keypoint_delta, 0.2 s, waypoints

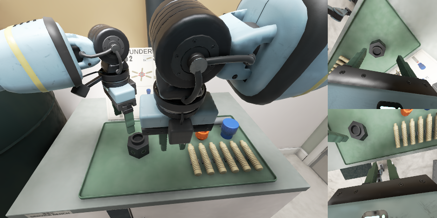R 19 240 202, -1 98 19, 100 0 9, 27. L -118 284 330, -1 100 -1, -57 0 82, 86. Base. Head -6 37. Camera 431, 0 60 80, 100 0 0

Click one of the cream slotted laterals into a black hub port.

R532532513500497517500496516 L524527509500500502500500502
